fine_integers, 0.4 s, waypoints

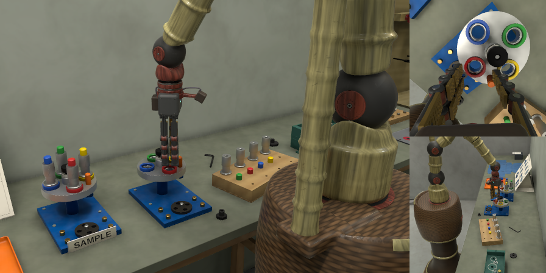R 479 157 153, 0 -1 -100, 79 -61 1, 50. Base. Camera -416 675 618, 76 -53 -37, -57 -82 1
47940,15729,15251,28173,13766,-5,4989,0,0,0

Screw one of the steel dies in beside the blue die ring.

48123,9459,17489,25965,17610,-15,4989,-15,112,14
